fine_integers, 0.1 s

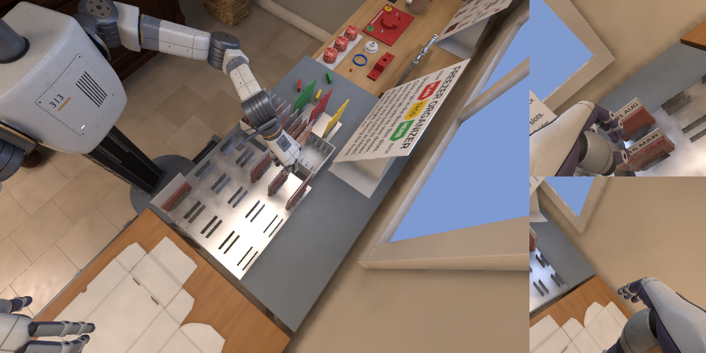R 450 -401 465, 0 0 -100, 100 0 0, 96, tips 15 -12 123, 21 106 124, 4 106 125, -13 107 122, -28 104 102. L 672 93 188, 0 -1 -100, -95 30 0, 15, tips 15 -32 125, 24 -62 125, 6 -62 125, -10 -40 66, -22 -39 59. Base. Camera 730 -209 906, -12 33 -94, 93 37 1
44966,-40072,46507,22209,22217,-3,9600,1494,-1204,12306,2111,10565,12424,395,10633,12532,-1255,10668,12163,-2814,10436,10223,67249,9258,18847,18506,-25311,62,1530,1516,-3181,12476,2377,-6212,12535,636,-6210,12504,-983,-4013,6614,-2154,-3928,5944,0,0,0

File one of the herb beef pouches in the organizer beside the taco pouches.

44977,-40104,46490,22209,22216,-1,9600,1492,-1200,12307,2112,10562,12425,393,10631,12533,-1256,10666,12164,-2815,10434,10224,67256,9309,18246,18505,-25313,57,1580,1514,-3189,12477,2376,-6219,12534,638,-6205,12506,-989,-4011,6562,-2086,-3930,5877,-1,-1,0
